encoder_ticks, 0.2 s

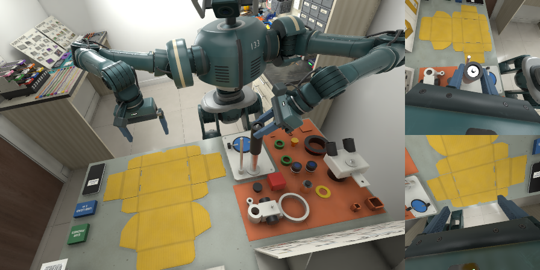R joints 1 109 15 123 -65 93 -144, 320 -358 245, 0 0 -100, 0 -100 0, 110. L joints 98 36 -87 105 -54 60 -42, 395 -18 243, -18 -68 -71, -97 26 0, 37. Torso joints 403. Base. Camera 775 -187 667, -69 0 -73, 15 98 -14
2058,3288,2224,3450,1306,3101,412,110,3158,2461,1053,3244,1438,2726,1566,37,403,0,0,2048

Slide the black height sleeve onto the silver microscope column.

2058,3288,2224,3449,1306,3102,412,110,3124,2464,1037,3254,1409,2700,1553,0,402,0,0,2048
